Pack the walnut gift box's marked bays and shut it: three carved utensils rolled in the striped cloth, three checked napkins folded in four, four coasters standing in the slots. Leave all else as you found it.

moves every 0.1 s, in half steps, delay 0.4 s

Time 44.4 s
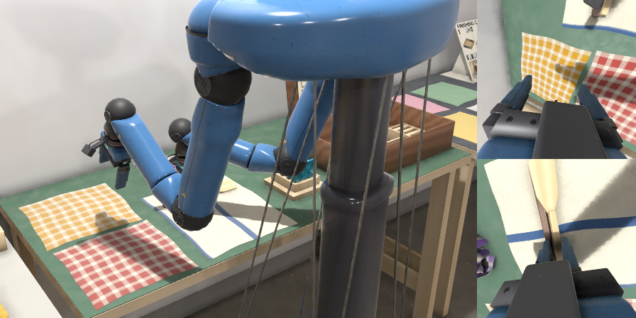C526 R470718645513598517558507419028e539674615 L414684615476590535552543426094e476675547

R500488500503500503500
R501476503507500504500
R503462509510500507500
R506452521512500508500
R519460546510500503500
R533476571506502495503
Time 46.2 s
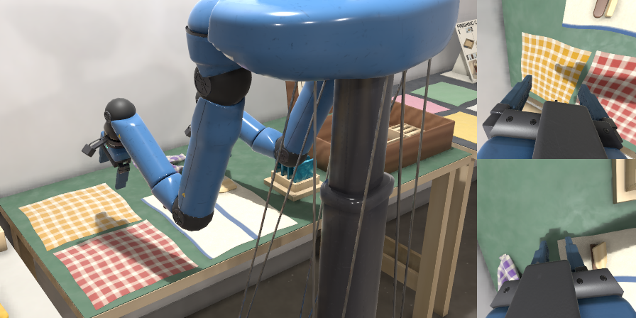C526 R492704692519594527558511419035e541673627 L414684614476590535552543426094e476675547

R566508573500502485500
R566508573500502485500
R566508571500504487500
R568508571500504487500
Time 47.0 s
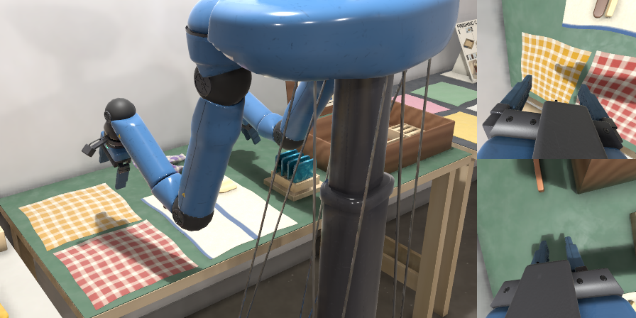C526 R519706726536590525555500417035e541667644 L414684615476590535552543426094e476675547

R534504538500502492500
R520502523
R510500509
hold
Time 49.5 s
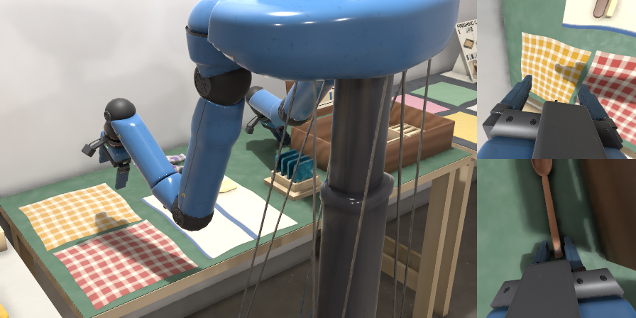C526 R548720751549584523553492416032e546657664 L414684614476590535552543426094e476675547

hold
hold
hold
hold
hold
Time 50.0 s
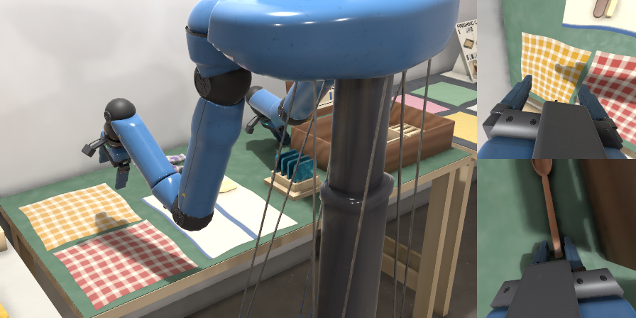C526 R548720751549584522553492416032e546656664 L414684614476590535552543426094e476675547

hold
hold
R497496495 L497500497
R490488491 L494500494
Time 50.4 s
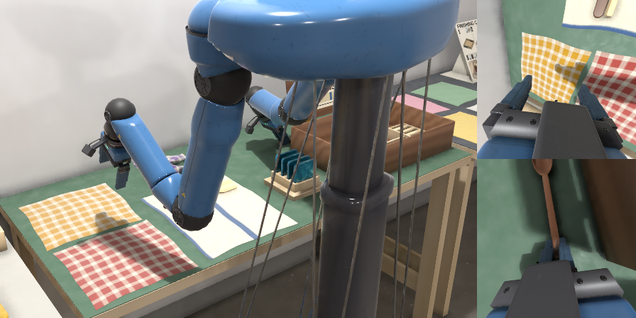C526 R548720751549584522553492416014e546656664 L414684615476590535552543426094e476675547

R478478485 L489500488
R465474477 L484500485
R454476467 L479500479
R447482463500498500500 L475500478
R441488461 L475502478498500499500
R439494460500498500500 L475502478
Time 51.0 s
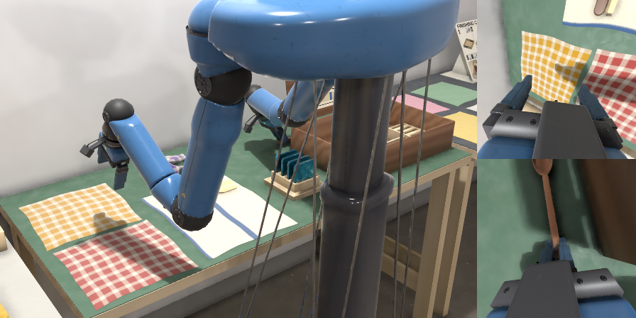C526 R546718750549585522553492416014e546658662 L413684613476590535552543426094e475675546

R439494460 L476502476
R445494462 L479500479
R467496477 L487500488
R490500493
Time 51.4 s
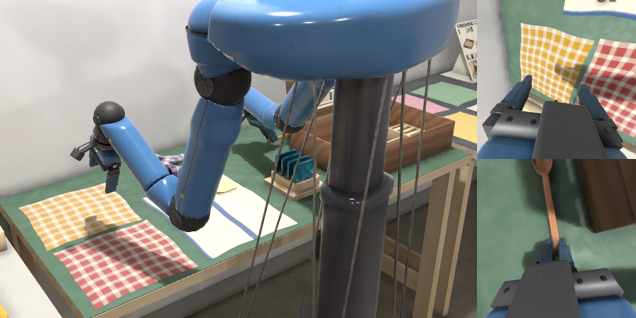C526 R534714742548585523554492416014e542660657 L408684609476591535552542426094e473675545

R500500500
hold
hold
hold
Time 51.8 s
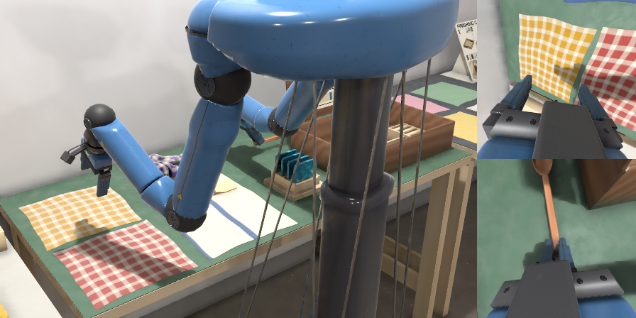C526 R523713734548584523555492417014e538661653 L403685605476591534552542426094e472674544

R474496482500498500500 L489500488
R448494465 L479500479
R438492458501498498500 L474502475498500499500
R438490456502498501500 L474502477
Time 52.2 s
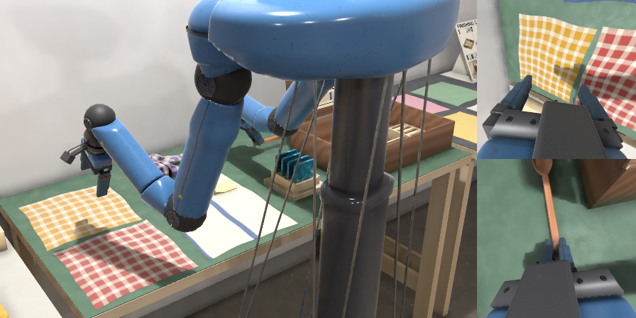C526 R523713735548585523554492417014e538661653 L403685605476591534552542426094e472674545

R443490455503500503500 L475500478
R445490456505500504500 L477500478
R445488456505500504500 L481500480
R445486454505500504500 L483500482
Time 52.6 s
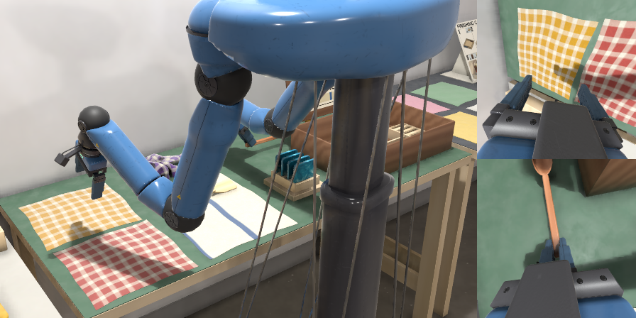C526 R514712729548584524555492417014e534661651 L400685601476591534553541426094e470674544

R445486454505500504500 L485500487
R445486454505500504500 L490500493
R445488454505500504500 L497500497
R446488452507500504500
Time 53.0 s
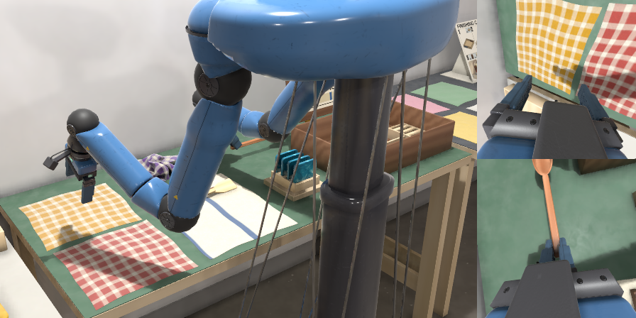C526 R501710719546585527556496417014e530662646 L395685597476591534552541425094e467673543

R451492447505500504500
R456496445505500504500
R459498441505500504500
R463500438503500503500
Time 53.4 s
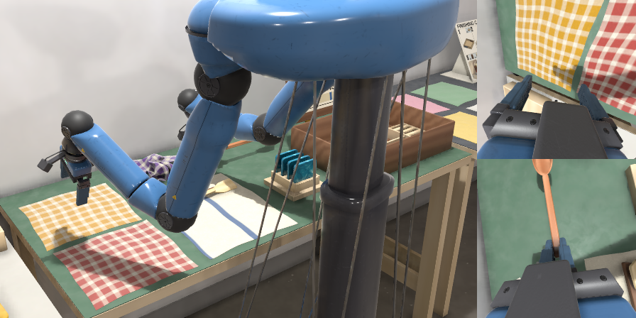C526 R488707708543585531556501417014e525662641 L392685595476591533553541425094e466673543

R465500437503500503500
R463500438503500503500
R463502438503500503500
R463502438505500504500
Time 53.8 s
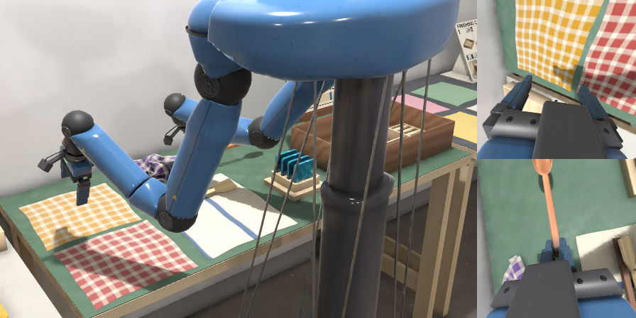C526 R478706696541584535556507417014e522663635 L392685595476591533553541425094e466673543

R463500436505500504500
R463500436503500503500
R465502437503500503500
R469504436503500503500
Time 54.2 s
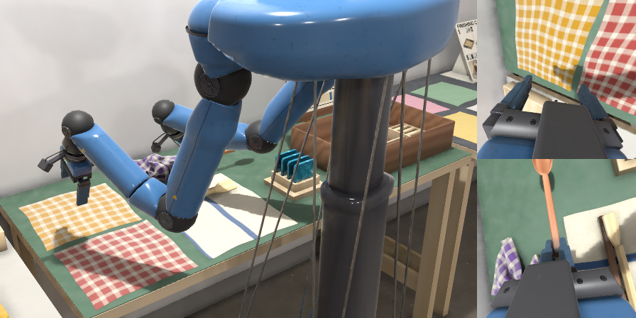C526 R470706682539584537556510418014e520663628 L392685595476591533553541425094e466673543

R474506434
R479508431
R484510430
R487510435498500499500
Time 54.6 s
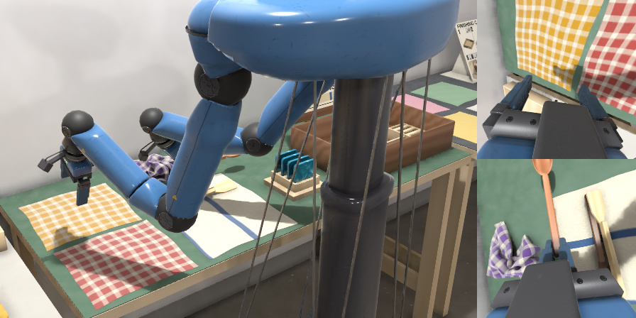C526 R461706668537584540555515418014e516662622 L392685595476591533553541425094e466673543

R491506460
R498502487
hold
hold
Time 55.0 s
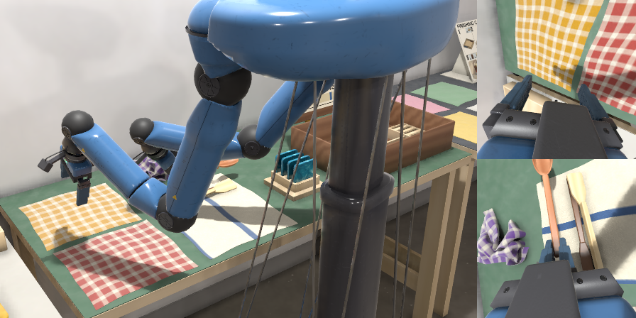C526 R456708653536584541555516418014e514662616 L392685595476591533553541425094e466673543

hold
R499500496
R499502491501500498500
R497504482
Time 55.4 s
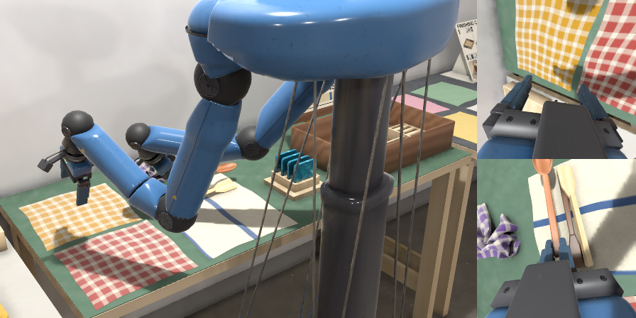C526 R455709648536584540555515418014e513661614 L392685595476591533553541425094e466673542

R495506475501500498500
R495508469499500496500
R494508465
R494510465501500498500
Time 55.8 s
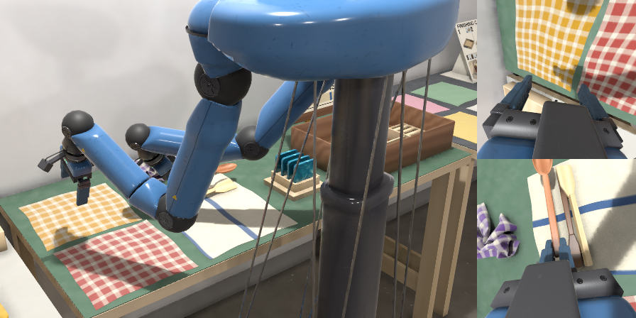C526 R455709647537584540555515418014e513661614 L392685595476591533553541425094e466673543

R495512467501500496500
R497516476497500495500
R497516482495500496500
R498512487
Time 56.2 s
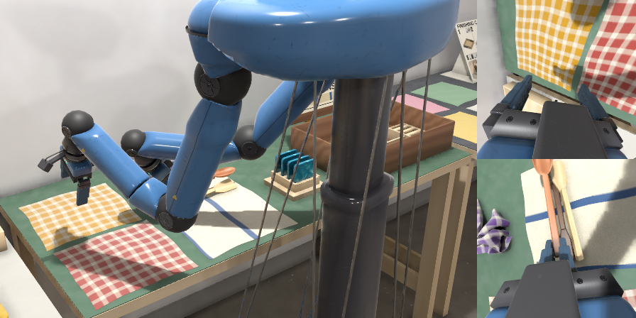C526 R454711641539583540556514418014e511660612 L392685595476591533553541425094e466673543

R500508494496500499500
R501506498
hold
hold
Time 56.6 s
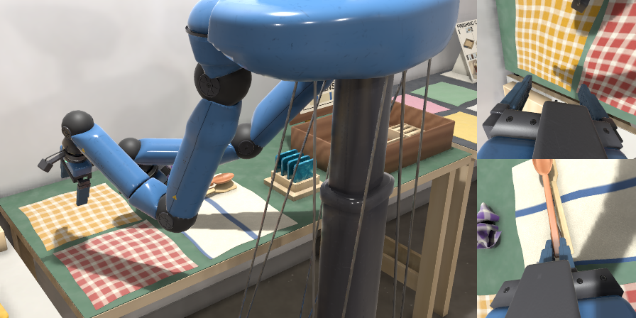C526 R453715635541583539556511418014e508658610 L392685595476591533553541425094e466673543

R500504500500500500516
hold
hold
hold
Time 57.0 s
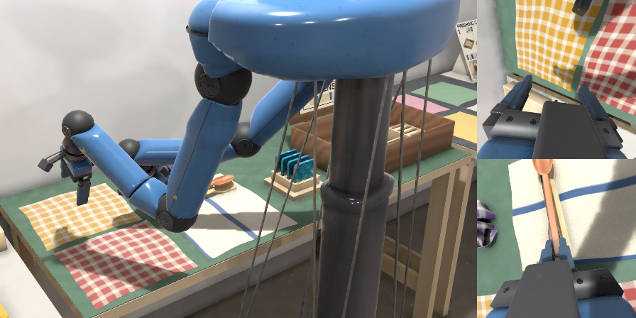C526 R453715634542583537556509418014e507657610 L393685595476591533552541425094e466673543

hold
hold
R500500500
hold
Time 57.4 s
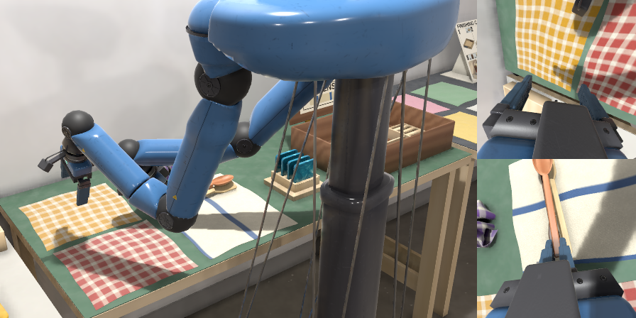C526 R452715634542583538556509418014e507657609 L392685595476591533553541425094e466673543

hold
hold
hold
hold
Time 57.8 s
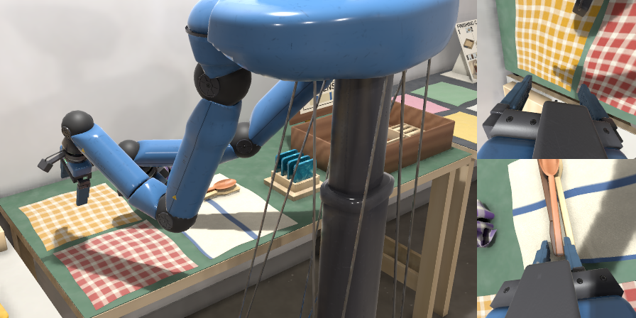C526 R452716634542583537556509418030e507657609 L392685595476591533553541425094e466673542

hold
hold
hold
R502496501501500503500 L505502506499500497500
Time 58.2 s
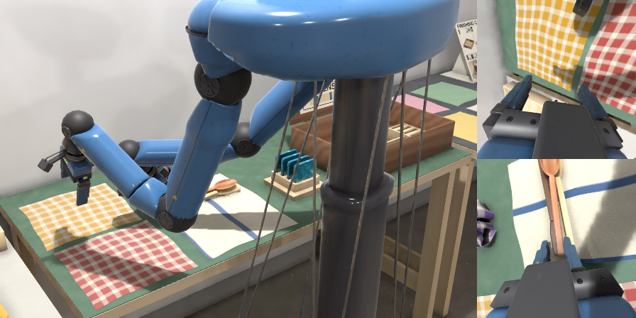C526 R452716634542583537556509418030e507657609 L392685595476591533553541425094e466673543

R499490504505500506500 L509504513497500497491
R498480508509500511500 L515506526496500499500
R498472512511500518500 L522510536495500496482
R504474520509498519500 L530512547494500494500
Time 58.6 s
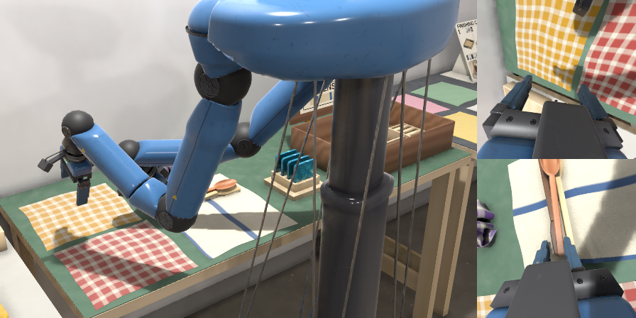C526 R452716634541583538556509418030e507657609 L392686595476591533553541425094e466673543

R509478532505496518500 L532514552493500496472
R517486545499496516500 L533516554491500495500
R525494554492496512503 L533516554492500493492
R530498558488494511500 L533514554494500494500
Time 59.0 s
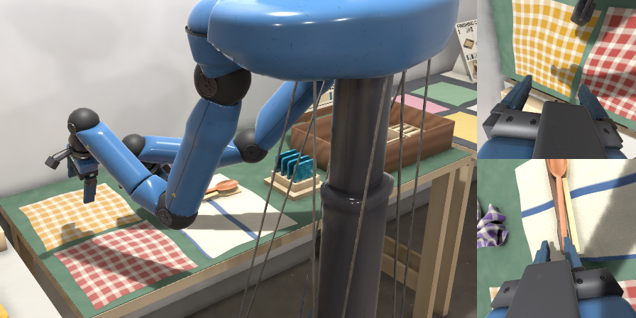C526 R452711636532584543555520419030e512661609 L396688601479593530554537424088e467673545

R530500558488494511500 L537516551493500496496
R530500559491494510500 L540518548493500496500
R530500559491494510505 L543518545494500494496
R528500557490494512500 L543518545494500494500
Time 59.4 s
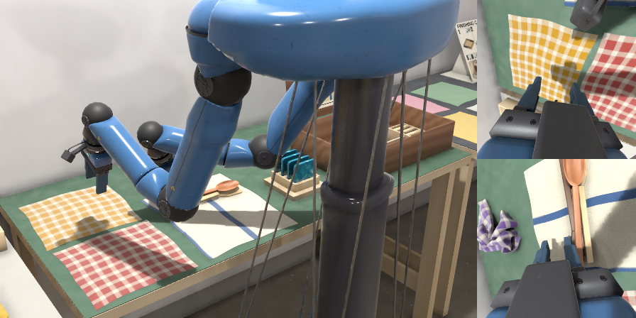C526 R456708646521589541555524420030e522667612 L404691613483596524555529422059e467671551

R528500557488494511500 L543518545493500496495
R530500558488494511500 L543518545493500496500
R533502554488494511500 L545520545494500494496
R538506545482496509500 L543520545495500494500
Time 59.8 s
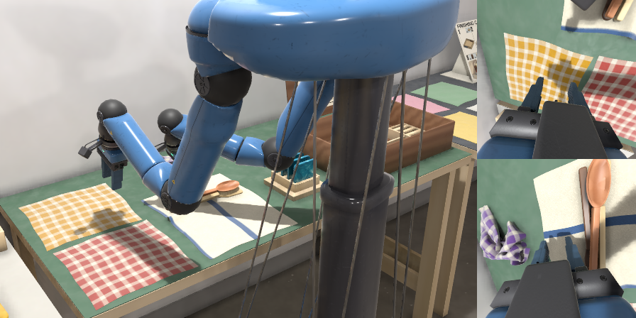C526 R463709660511593534557522421035e530671617 L413695624487597518556523421051e468670557

R540508540475500507500 L543518545495500496496
R538508533473500506500 L545518545493500496500
R534508525477500506500 L543518545494500494500
R524506518484500504500 L543522543494500494500
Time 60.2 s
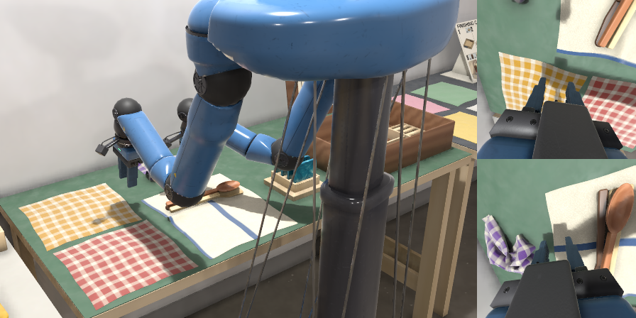C526 R470709672502597525558519421035e537673621 L422700634491599513557516420042e470668563

R514504510491500501500 L542526540495500496500
R507500504 L536528534497500497500
L529524528497500497497
L521518519
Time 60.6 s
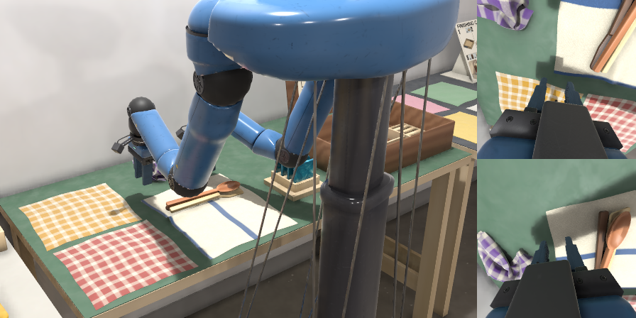C526 R478711678497600507558507419035e541673627 L432704644494600508558510419038e472665570

L514510510
L507504504501500498497
hold
hold
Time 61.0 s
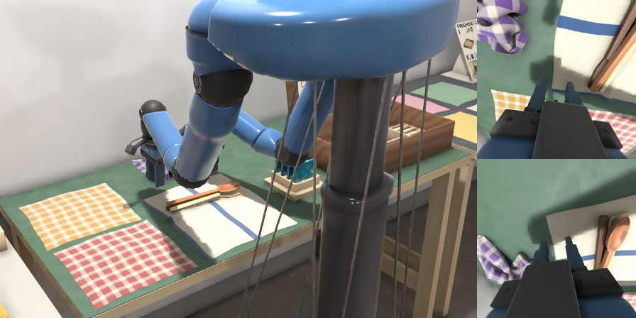C526 R480711679497600505558506419035e542673628 L440710651496600504558505419038e474662575

hold
L500500500
hold
hold
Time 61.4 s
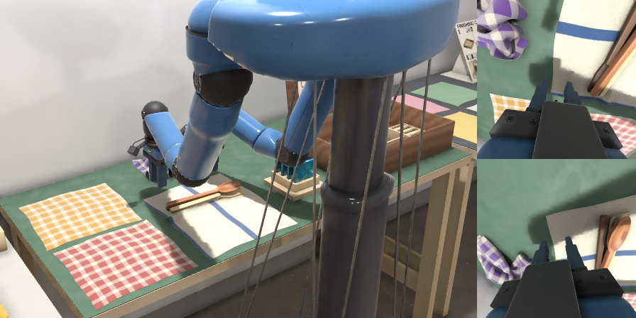C526 R480711679497600505558506419035e542673628 L441711652497600504558505419035e474662576

hold
hold
hold
hold
hold
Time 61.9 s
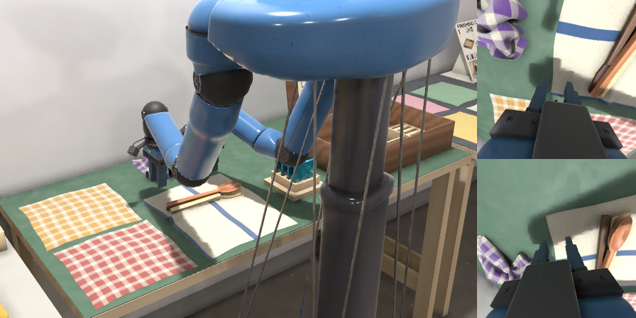C526 R480711679497600505558506419035e542673628 L441711652497600504558505419035e474662576

R500502500498500499500 L501502498
R501506498 L501506498498500499500
R501512498498500499500 L503512497
R501516496499500497500 L504514495498500499500
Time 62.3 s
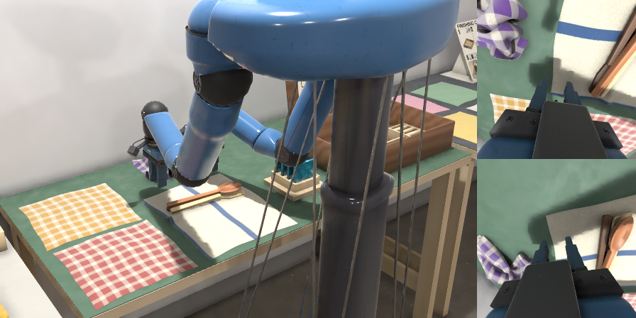C526 R480711679497600505558506419035e542673628 L441711652497600504558505419035e474662576

R501520496497500497500 L504520493497500497500
R502524494 L504522493497500497500
R502524494496500499500 L504524493497500497500
R502524494496500499500 L506524495
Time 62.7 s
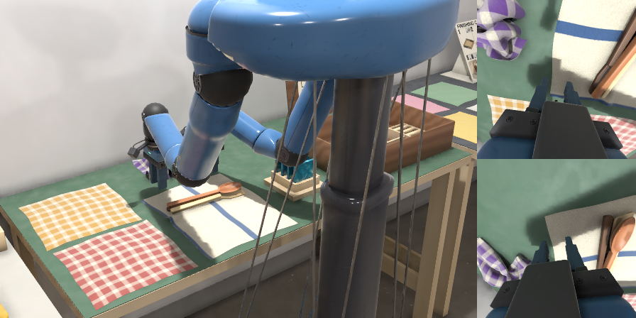C526 R480713679497600503558504418035e542673628 L441713651498600503558504419035e474662576

R499520497498500499500 L503520497498500499500
R501518498 L503518497
R500512500 L501512498
R500508500 L501508498
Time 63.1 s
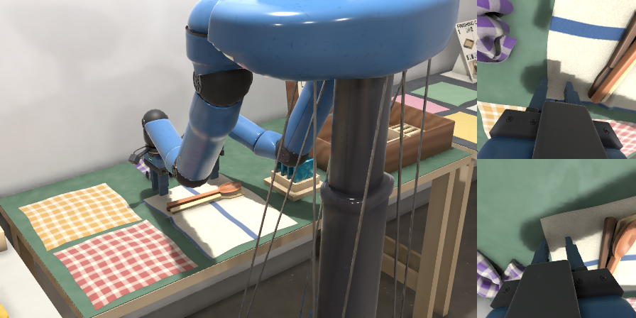C526 R480718678499600501558501418035e542673628 L442718650500600501558501419035e474662576

L500504500
hold
hold
R501502496499500497496 L501502498500500500496
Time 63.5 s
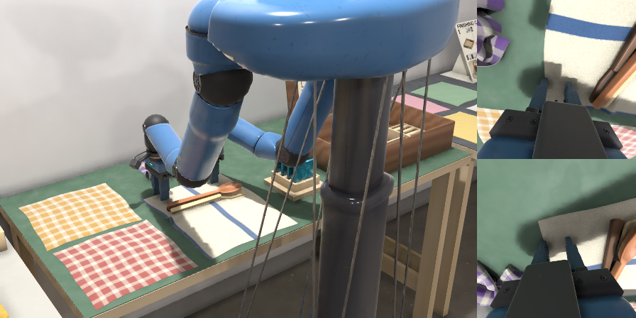C526 R480722678499600500558500418035e542673628 L442722649500600500558500419035e474662576

R503504497 L503502497
R504504495500500500494 L503502497500500500494
L503502497
R504504495500500500494 L504502495
R504504495 L504502495498500499494
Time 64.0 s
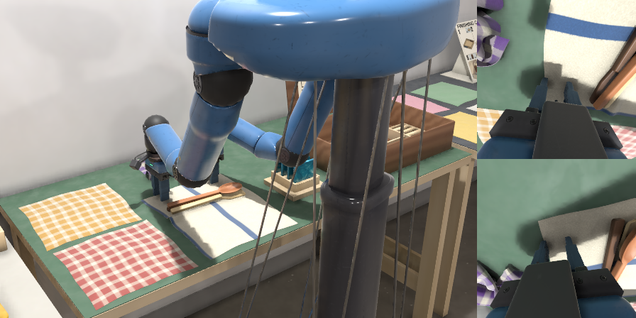C526 R480722677500600500558500418035e542673628 L443722649500600500558500419035e474662576

R506504495498500499494 L504502495
R506504494 L503502497500500500494
R504504493500500500494 L504502495
R504504493 L504502493500500500494
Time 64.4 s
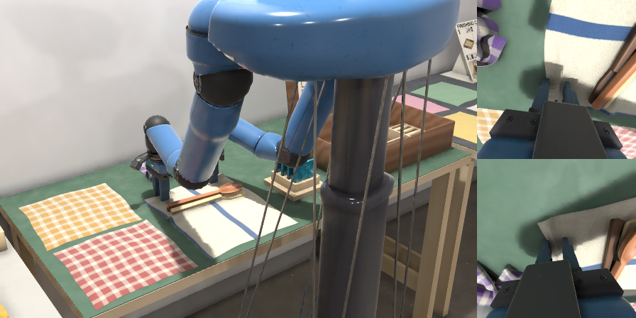C526 R480722677499600501558501418024e542674627 L443722649500600500558501419029e475663575

R506504494499500497496 L504502495
L501502496498500499497
R503504497500500500497 L501502498
L500502500500500500497
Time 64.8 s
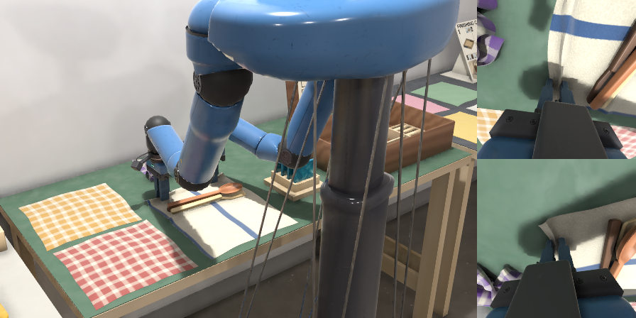C526 R481722676499600500558501418012e543674626 L444722648500600500558501419017e475664574

R501504498
hold
R501504498498498499497
L500502500500500500497
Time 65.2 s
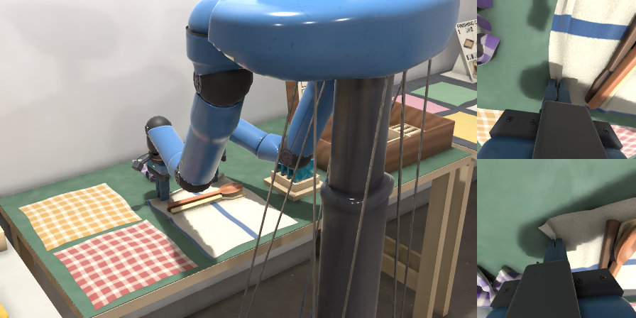C526 R482722675500600500557501418002e544674626 L444722647500600500558500419007e476664574

hold
R501504498500500500504
L500502500499500497504
R501500498 L501500498
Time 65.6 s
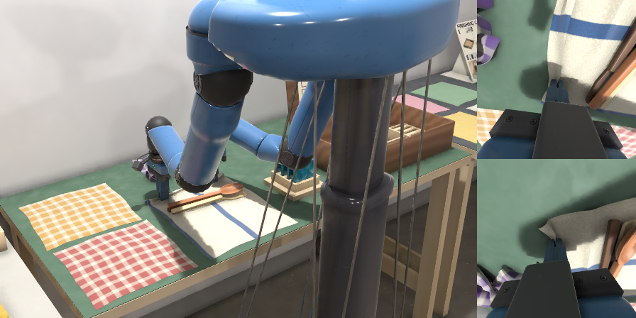C526 R482722675499600500558500418002e544674626 L445722647500600500558500419002e476664573

R503498497 L501496498500500500500
R503490497 L501488496
R504478495 L504478495
R507470490 L507472492
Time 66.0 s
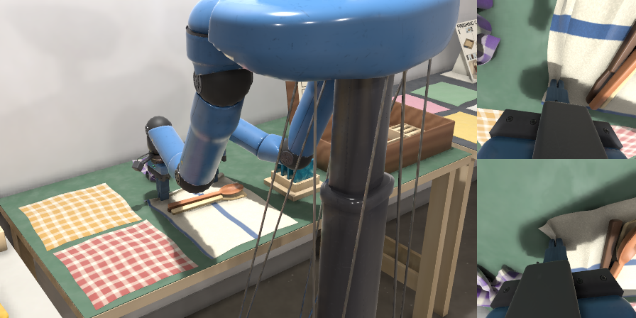C526 R482722675499600500558501418002e544674626 L445722647500600500558500419002e476664573

R509466486 L508470488502502501500
R512466483504500501500 L511470485505502504500
R514470481507500504500 L514470483506500506500
R515472479508500507500 L515474479508498507500
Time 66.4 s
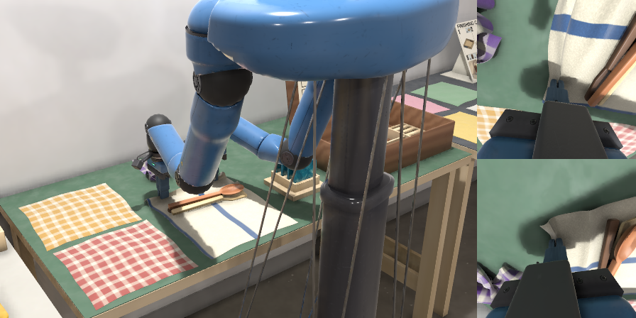C526 R482719674499600500558500419002e544675625 L445719646500600500558500419002e476665572

R517474478509500505500 L515478479510500507500
R517478478509500505500 L515484479510500507500
R515482478508500507500 L515488479510500507500
R516488476510500507500 L514492481510500507500
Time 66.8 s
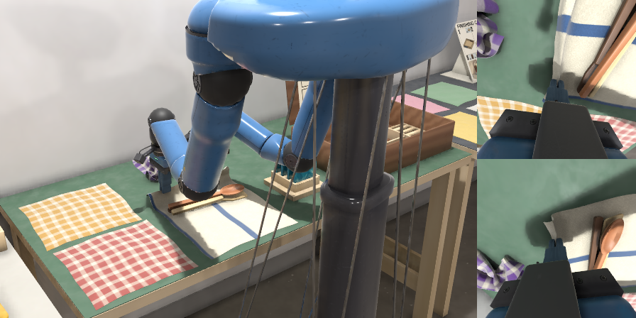C526 R485712671498600503558504419002e547676622 L447713643497600504558504418002e479668568

R518492474512500508500 L514496481510500507500
R518494474512500508500 L515498479510500507500
R518496476510500509500 L514500481510500507500
R517500478510500509500 L512504483510500507500
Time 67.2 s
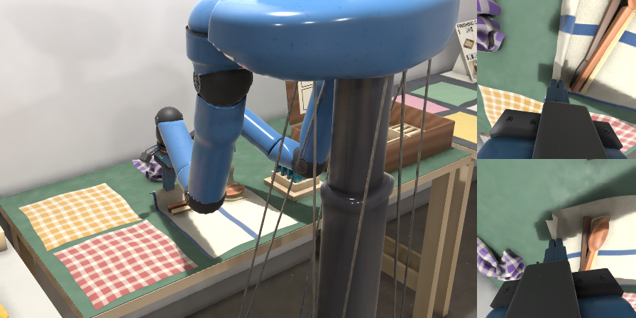C526 R488707666493599510558512419002e553678617 L450709638492599512557514419002e483672560

R515506478512500508500 L512506483510500507500
R515508479512500508500 L511508485512500508500
R515510479512500508500 L511508485512500510500
R515512479512500508500 L511508485510500509500
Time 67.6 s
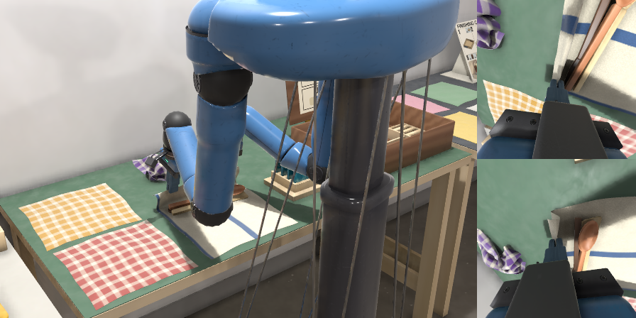C526 R492706660487597518556523421002e563679610 L454708634486597520556524421002e487676551

R514512481512500510500 L511510485510500507500
R514512481510500509500 L510512486512500508500
R514514481510500507500 L511514485512500508500
R511514485512500508500 L511514485510500507500
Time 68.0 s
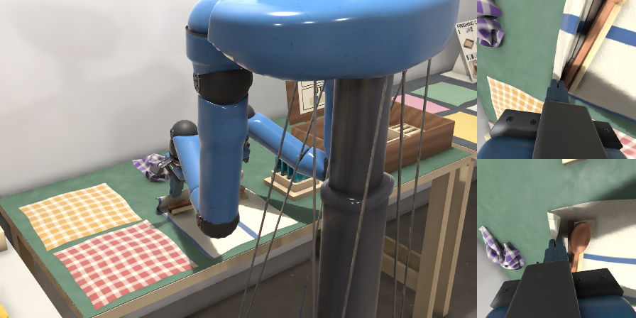C526 R495708656481594527555533423002e573679604 L456710631480594528555534423002e491678541

R509514486510500507500 L510512486508500507500
R508512488506500506500 L507510490507500504500
R506508494505500504500 L504508493505502504500
R503504497 L503504497
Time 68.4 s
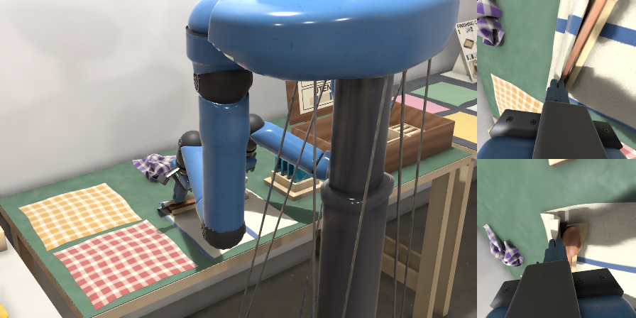C526 R498710651475590535552543426002e584677600 L458713627475590535552544427002e494679532

hold
hold
R500500500
hold
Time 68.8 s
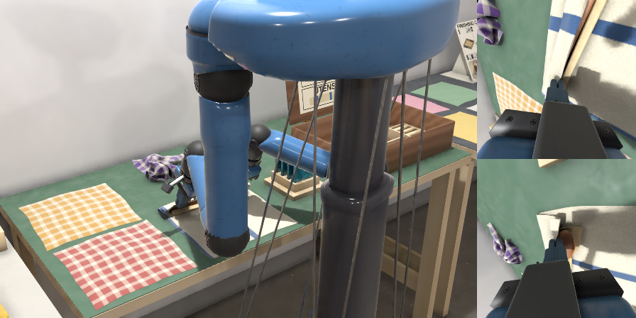C526 R500713649471587541550550429002e591676599 L460715625471587540550550429002e496679525

hold
hold
hold
hold
